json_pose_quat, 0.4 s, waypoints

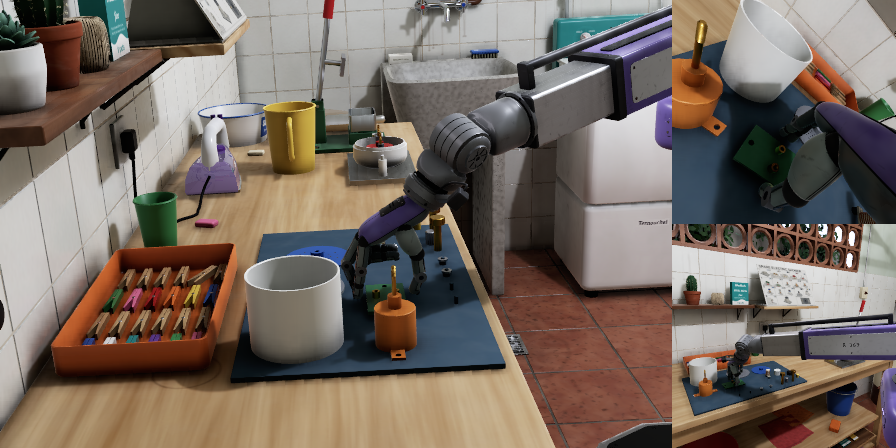R 757 -52 36, 0 0 -100, 86 -51 0, 67, tips 15 7 122, 24 88 123, 7 89 123, -9 32 78, -18 33 70. Base. Camera 1371 894 513, -47 -82 -32, -86 51 -6
{"arm": {"position": [0.757, -0.052, 0.036], "rotation": [0.000, 0.869, 0.496, -0.002], "gripper": 0.067, "thumb": [0.015, 0.007, 0.122], "index": [0.024, 0.088, 0.123], "middle": [0.007, 0.089, 0.123], "ring": [-0.009, 0.032, 0.078], "little": [-0.018, 0.033, 0.070]}, "base": [0.000, 0.000, 0.000]}

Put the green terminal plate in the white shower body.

{"arm": {"position": [0.757, -0.052, 0.024], "index": [0.023, 0.089, 0.124], "ring": [-0.009, 0.031, 0.078], "little": [-0.018, 0.033, 0.071]}}
